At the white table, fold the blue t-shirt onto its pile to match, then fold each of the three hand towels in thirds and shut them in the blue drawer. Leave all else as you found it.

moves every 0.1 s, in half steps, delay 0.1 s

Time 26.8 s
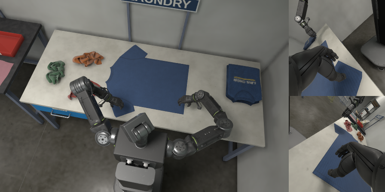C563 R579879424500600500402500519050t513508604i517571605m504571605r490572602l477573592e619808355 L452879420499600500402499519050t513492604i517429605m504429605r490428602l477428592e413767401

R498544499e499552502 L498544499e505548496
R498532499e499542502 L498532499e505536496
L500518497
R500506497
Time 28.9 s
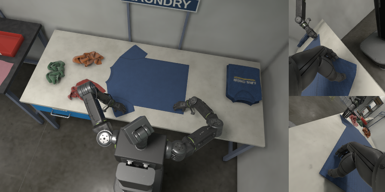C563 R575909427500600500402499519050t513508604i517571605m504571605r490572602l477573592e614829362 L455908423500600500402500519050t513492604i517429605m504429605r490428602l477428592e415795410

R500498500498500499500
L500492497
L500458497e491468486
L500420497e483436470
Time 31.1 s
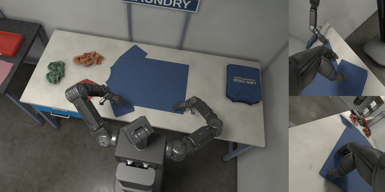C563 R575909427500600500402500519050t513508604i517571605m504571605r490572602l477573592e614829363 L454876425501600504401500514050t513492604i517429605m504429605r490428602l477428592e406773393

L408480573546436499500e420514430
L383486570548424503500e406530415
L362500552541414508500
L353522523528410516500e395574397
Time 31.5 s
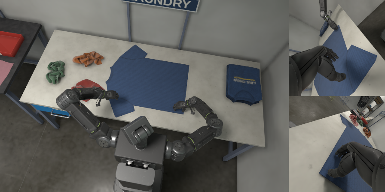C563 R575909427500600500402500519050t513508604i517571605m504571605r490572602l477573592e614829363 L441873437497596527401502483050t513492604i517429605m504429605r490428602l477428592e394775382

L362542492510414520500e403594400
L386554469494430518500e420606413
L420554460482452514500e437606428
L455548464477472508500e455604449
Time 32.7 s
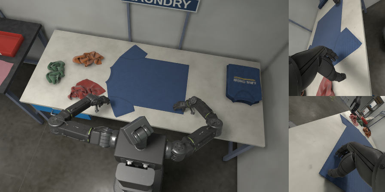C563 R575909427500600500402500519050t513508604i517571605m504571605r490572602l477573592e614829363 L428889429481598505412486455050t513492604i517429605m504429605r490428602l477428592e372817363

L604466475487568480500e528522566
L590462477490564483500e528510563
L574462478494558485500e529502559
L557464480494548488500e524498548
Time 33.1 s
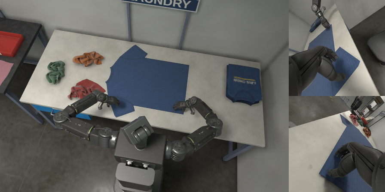C563 R575909427500600500402500519050t513508604i517571605m504571605r490572602l477573592e614829363 L446885426493600502401493492050t513492604i517429605m504429605r490428602l477428592e376822373

L543470482497538490500e520494537
L530478487498526493500
hold
L508494496500508497500
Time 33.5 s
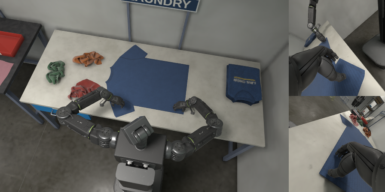C563 R575909427500600500402500519050t513508604i517571605m504571605r490572602l477573592e614829363 L454880423499600500401499516050t513492604i517429605m504429605r490428602l477428592e379822379

hold
hold
L500498497500500500500
hold
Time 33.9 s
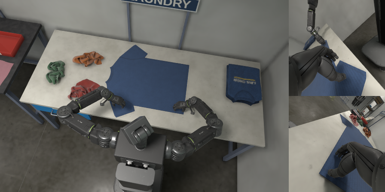C563 R575909427500600500402500519050t513508604i517571605m504571605r490572602l477573592e614829363 L455880423500600500402500519050t513492604i517429605m504429605r490428602l477428592e380822380

L498504499
L498528499
L498556499
L500576497
L500586497
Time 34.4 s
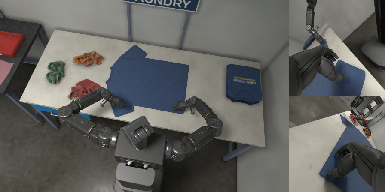C563 R575909427500600500402500519050t513508604i517571605m504571605r490572602l477573592e614829363 L455885423500600500402500519050t513492604i517429605m504429605r490428602l477428592e380823381

R501498498 L500590497
L498590499
L498590499502498501500
L498586499e518530516
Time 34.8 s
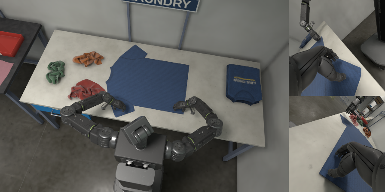C563 R575909427500600500402500519050t513508604i517571605m504571605r490572602l477573592e614829363 L455899423500600499402500519050t513492604i517429605m504429605r490428602l477428592e382828383

R500504500 L500568497e516522515
R498508499 L500544497
R498512499 L500526497
R500514497 L500518497
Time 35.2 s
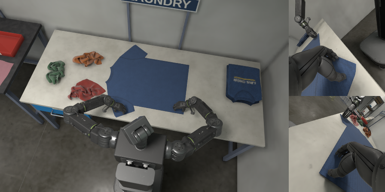C563 R575910427500600500402500519050t513508604i517571605m504571605r490572602l477573592e613829363 L455910423500600500402500518050t513492604i517429605m504429605r490428602l477428592e385832385

R500514497 L500516497
R500514497 L500514497
hold
L498508499
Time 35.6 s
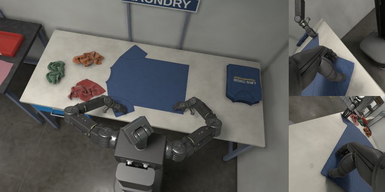C563 R575912427500600500402500519050t513508604i517571605m504571605r490572602l477573592e613830363 L455912423500600500402500518050t513492604i517429605m504430605r490428602l477428592e385833385

Li501500500
hold
Rt500500501
hold
Rt500502501i501498500m500498501r500498500l500499500 Lt500498500i500502500m500502500r500502500l500502500
R498506499t501509499i500496500m500498500r500494500l500494500 L498506499t500491500i500505500r500507500l500506500
R498504499t501523496i500489499m500495499 L498504499t501481498i500510500m500505500
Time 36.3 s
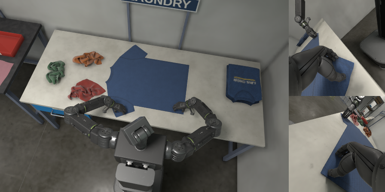C563 R575912427500600500402500519050t512508605i517570605m503570605r490571602l477573592e613831364 L455912423500600500402500518050t513492604i518429605m504430605r490429602l477428592e385833385

R496504499t503536490i499482497m500491498r500496500 Lt502469493i500517498m500508499
R496504499t503535487i500479495m500487498r500494500l500495500 Lt504464487i500522496m500512498r500504500l500504500
R494502498t502518493i500485497m500489499r500491500l500492500 Lt502478491m500511498r500507500l500507500
R494502498t500502500i500492499m500493500r500491500l500492500 Lt501494498i500508498r500508500l500508500
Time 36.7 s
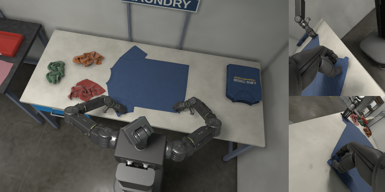C563 R574912427500600500402500519005t514540597i517555603m504561603r490564602l477566592e613831364 L455912423500600500402500518008t514463598i518445603m504439604r490436602l477434592e385833385

R494500498t499496503i500496500m500498501r500496500l500496500 Lt500503503i499504500m500502501r500504500l500504500
R494502498t498487505i500501501m500501501r500501500l500501500 Lt499513505i500499501m500498501r499500500l500499500
R494502498t498480505i500507501m500504501r500504500l500504500 Lt498521506i500494502m500495502r500497500l500496500
R494502498t499484504i500506501m500503501r500502500l500502500 Lt498518505i500494502m500497502r500499500l500499500
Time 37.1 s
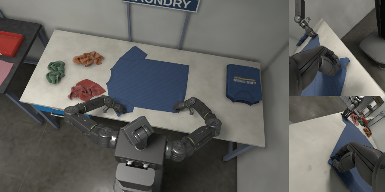C563 R573912427500600500402500519010t513533601i517553604m503556604r490558602l477560592e612831364 L455912423500600500402500518009t514466601i517447604m504443604r489442602l477440592e385833385

R493502500t500489503m500503502 Lt499513503i500494502
R493504500t500497501i500501501m500500501r500498500l500499500 Lt499505502i500498501m500500501r500502500l500502500
R493504500t501507499i500498500r500495500l500494500 Lt500498500i500501500r500506500l500506500
R494504498t502519494i500491498m500496499r500495500 Lt501488497i500505499m500502499r500506500
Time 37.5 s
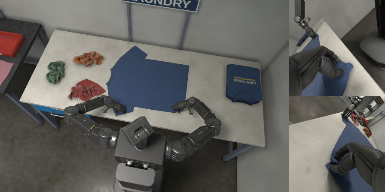C563 R572912428500600500402500519024t513521604i517558605m504558605r490559602l477561592e612831365 L455912423500600500402500518023t512478604i517443605m504441605r490441602l477440592e385833385

R493504500t503531487i500485495m500493497r500496500 Lt502477492i500512497m500506498
R493504500t504531484i500483494m500492497r500497500l500498499 Lt504469485i500517494m500509497l500502500
R494502498t503521488i499486495m500493498l500498500 Lt504474486i500516494m500509497r500502500l500502500
R494500498t503521488m500493498r500497500l500497500 Li499515494m500507498r500503500l500503500
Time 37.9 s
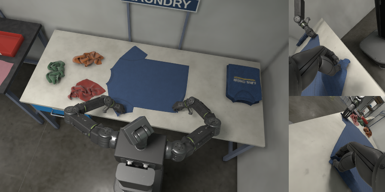C563 R571912428500600500402500519001t514539599i518551603m503553603r490554602l476555592e612831365 L455912423500600500402500518001t514462600i517450604m504447603r490447602l477445592e385833385

R494502498i499484494m500492498r500497500 Lt503478487m500507498r500503500l500503500
R493502500t503522487i500482493r500497500l501497500 Li499517493m500508498r500503500l500503500
R493502500i500481493m501492497r500497500l501497500 Lt504477486i500518492m500508497r500503500l500503500
R493502500t503523486m501491497 Li500519492m500508497r500503500
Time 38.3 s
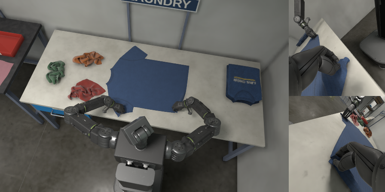C563 R571912428500600500402500519000t514540600i518552604m503551604r490551602l477552592e612831365 L455912423500600500402500518000t513461600i517449604m503448604r490450602l477449592e385833385

Rr500497500l500498500
R496504499i498481492 Lt505477486i502520492m501508497
Rt502524485i497480492m500491496 Ll500501500
Rr500498499l500499500 Lt505476485m501508497r500502500
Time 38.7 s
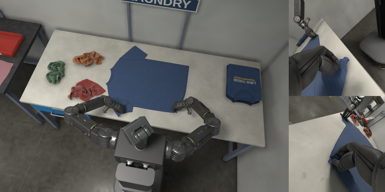C563 R570912428500600500402500519000t516539600i520552605m504551604r490549603l477549592e611831365 L455912423500600500402500518000t512460600i514449604m503449604r490452603l477451592e385833385

Li503521492m500509497l500501500
Lm500509496
Rt505525485 Lt505475484r500502499l500501500
Lt505474484i502522491m501509496l500502500
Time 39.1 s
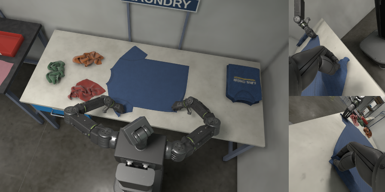C563 R569912428500600500402500519000t513539600i514552605m503550604r490547602l477548592e611831366 L455912423500600500402500518000t512461601i515449605m503450604r489453603l477452592e385833385

R500500497i503479491m501491496r500499500 L500500497
R500494497m501490496l500499500 L499492494r500502500
R499486494r500498500 L498484493t505473483i501522490m501510496
R499480494t504525484i502478491 L498476493i500523490
R498476493e506480499 L499472492l500501500
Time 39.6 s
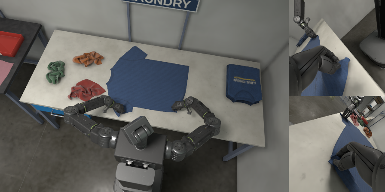C563 R569911428500600500402500519000t514540601i515553605m503551605r489547603l477548592e612831365 L455911423500600500402500518000t513460601i516449606m504450605r489454603l476454592e385832385

R500474493 L499470492t504473482i499524489m500511495r500502499
R498478486 L498474486
R496484472 L496482472t503472482r500502500
R491492458 L492490457
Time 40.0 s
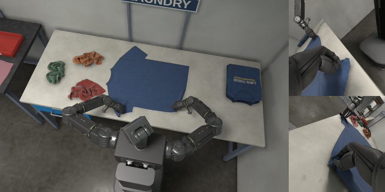C563 R569907427500600500402500519000t513540601i513553605m502550605r489547603l477547592e613828364 L454906421500600500402500518000t515461602i519449606m504450605r489455602l476455592e383831383

R489496447 L489496447l500501500
R489498444 L489496444m500512494
R489498442 L489498444
R489498444 L490498443
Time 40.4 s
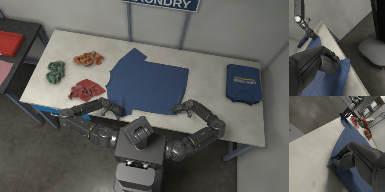C563 R568907419500600500402500519000t513540601i513553605m502551605r489547603l477547592e616826359 L453905413500600501402500518000t515460602i519449606m504450606r489456603l476455592e380829379

R489498444 L489498444
R489498444e516488469 L489498444
R489496442e514486471 L490498443
R487496443 L489498444
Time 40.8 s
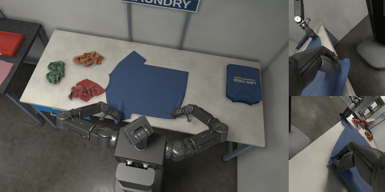C563 R566907410500600500402500519000t513540601i513553605m502551605r489547603l477547592e619825354 L451905405500600500402500518000t515460602i519449606m504450606r489456603l476456592e377826374

R487498443 L490498443
R489498444 L487498443
R489498444 L487498443
R490498443 L489498444
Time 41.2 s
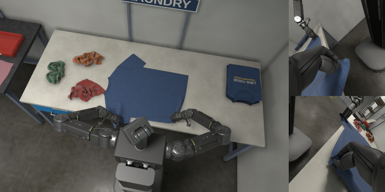C563 R564906402500600500402500519000t513540601i513553605m502551605r489547603l477547592e622823349 L450905396500600500402500518000t515460602i519449606m504450606r489456603l476456592e375824369

R487498443 L490498443
R487498443 L490498443
R487498443 L489498444
R487498443 L489498444
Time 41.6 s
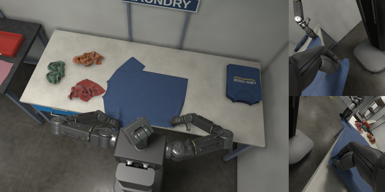C563 R563906393500600500402500519000t513540601i513553605m502551605r489547603l477547592e624822343 L448905387500600500402500518000t515460602i519449606m504450606r489456603l476456592e373821363

R490498443 L489498444
R489498444 L490498443
R489498444 L489496444
R490496453 L491496451
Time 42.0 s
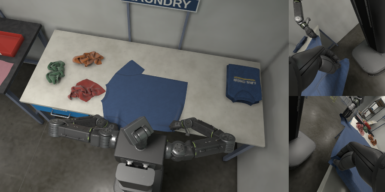C563 R561906384500600500402500519000t513540601i513553605m502551605r489547603l477547592e625822336 L447905379500600500402500518000t515460602i519449606m504450606r489456603l476456592e371818359

R494498468 L494498468
hold
hold
hold
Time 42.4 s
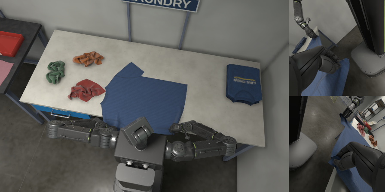C563 R560906379500600500402500519000t513540601i513553605m502551605r489547603l477547592e626822332 L446904374500600500402500518000t515460602i519449606m504450606r489456603l476456592e371815356

R500498497
hold
hold
hold
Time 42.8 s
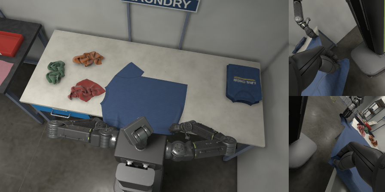C563 R560905379500600500402500519000t513540601i513553605m502551605r489547603l477547592e626822332 L446904374500600500402500518000t515460602i519449606m504450606r489456603l476456592e371815356

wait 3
R500498500 L501490506
R502494504 L502476514
R503486510498500499500 L504452528
R505478514496500499500 L508434533
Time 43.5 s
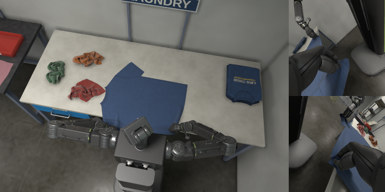C563 R560905379500600500402500519000t513540601i513553605m502551605r489547603l477547592e626822332 L446903375500600500402500518000t515460602i519449606m504450606r489456603l476456592e371815356

R503476512494500501500 L508430533
R504478511494500501500 L505438526
R503482510493500502500 L506448522
R503484510493500502500 L505452524
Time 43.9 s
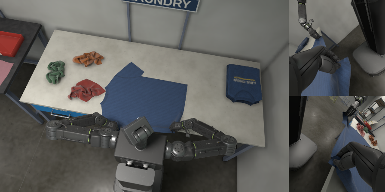C563 R561902381500600497402501519000t513540601i513553605m502551605r489547603l477547592e626821333 L447893380500600500402500518000t515460602i519449606m504450606r489457603l476456592e370812353

R503484512493500502500 L506456529
R504486515494500501500 L508458533
R504486518493500500500 L508460539
R504486518493500500500 L509460544
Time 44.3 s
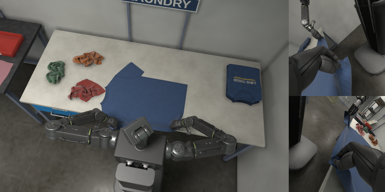C563 R561900383499600493402500519000t513540601i513553605m502551605r489547603l477547592e626820334 L448886384500600500402500518000t515460602i519449606m504450606r489457603l476456592e370812353

R504488521492500501500 L511462548
R506488522 L512466551
R506490525493500502500 L513470557
R508490526494500501500 L515472561
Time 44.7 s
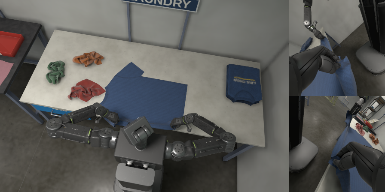C563 R562898387499599489402501519000t513540601i513553605m502550605r489547603l477547592e625820338 L449880392500600500402500518000t515460602i519449606m504450606r489457603l476456592e371814357

R507492528494500501500 L514474565
R506492529494500501500 L514476568
R507494530493500502500 L515480571
R509494532493500502500 L516484572e521518558
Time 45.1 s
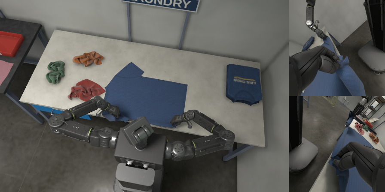C563 R563896391498599485402501519000t513540601i513553605m502550605r489547603l477547592e624820341 L451876403500600500402500518000t515460602i519449606m504450606r489457603l476456592e373817364

R508496533494500501500 L517488575e526512562
R508498533493500500500 L515490576e531510563
R508500533493500500500 L516494579e532514561
R508500533494500501500 L517498578
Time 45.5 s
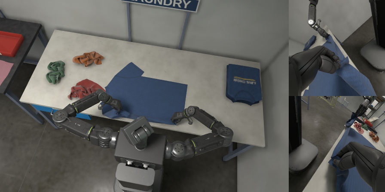C563 R564896397497598482402501519000t513540601i513553605m502550605r489547603l477547592e623820346 L454874415500600500402500518000t515460602i519449606m504450606r489457603l476456592e376820374

R508500533494502501500 L516502579
R509502534494502501500 L517506578
R509504534493500502500 L517510578
R509504534493500502500 L517514578
